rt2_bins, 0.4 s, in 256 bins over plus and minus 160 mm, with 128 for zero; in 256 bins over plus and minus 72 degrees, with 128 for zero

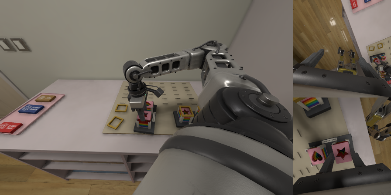R 297 -285 963, -13 -8 -99, -52 85 0, 50. L 481 206 1340, 0 0 -100, 0 -100 0, 110. Base. Head -50 40. Camera 95 -65 1312, 49 -59 -64, -77 -64 0

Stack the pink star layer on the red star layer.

0 127 128 124 128 128 127 149 128 128 128 128 128 128 0 128 128 128 128 128
